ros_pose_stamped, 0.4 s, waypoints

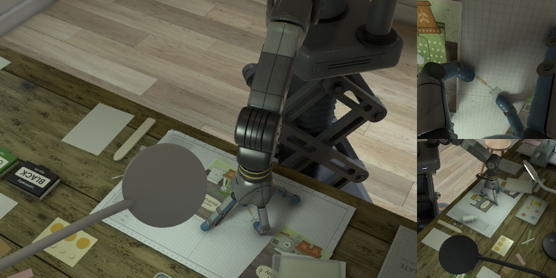R 304 446 4, 0 0 -100, -12 99 0, 43, tips 0 -28 111, 95 0 110, 0 28 110, -93 0 111. Camera 529 1074 857, -16 -70 -70, -97 23 -1
pose: {position: {x: 0.3040, y: 0.4465, z: 0.0037}, orientation: {x: -0.060, y: 0.998, z: -0.002, w: 0.001}}
gripper: {position: 0.0430}
thumb: {thumb_x: 0.0000, thumb_y: -0.0285, thumb_z: 0.1107}
index: {index_x: 0.0952, index_y: 0.0000, index_z: 0.1096}
middle: {middle_x: 0.0000, middle_y: 0.0280, middle_z: 0.1104}
ring: {ring_x: -0.0934, ring_y: 0.0000, ring_z: 0.1111}

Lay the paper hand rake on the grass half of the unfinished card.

pose: {position: {x: 0.3034, y: 0.4461, z: 0.0023}, orientation: {x: -0.060, y: 0.998, z: -0.002, w: 0.001}}
gripper: {position: 0.0342}
thumb: {thumb_x: 0.0000, thumb_y: -0.0225, thumb_z: 0.1107}
index: {index_x: 0.0968, index_y: 0.0000, index_z: 0.1079}
middle: {middle_x: 0.0000, middle_y: 0.0239, middle_z: 0.1114}
ring: {ring_x: -0.0961, ring_y: 0.0000, ring_z: 0.1084}
